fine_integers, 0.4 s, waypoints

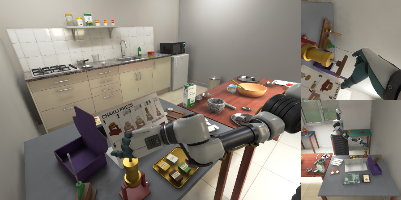R 705 -394 259, 33 -84 -42, 93 36 1, 72, tips 15 -12 123, 15 106 124, 6 44 74, -10 40 66, -21 39 59. Base. Camera 770 -4 594, -33 -85 -41, -93 38 -5
70532,-39422,25912,11861,17184,-7427,7172,1469,-1210,12295,1526,10564,12372,620,4361,7397,-974,4018,6576,-2108,3903,5941,0,0,0

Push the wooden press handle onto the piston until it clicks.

70562,-39496,23486,11854,17182,-7414,7145,1485,-1215,12294,1521,10594,12365,622,4315,7371,-977,4029,6527,-2142,3965,5875,11,-4,-2
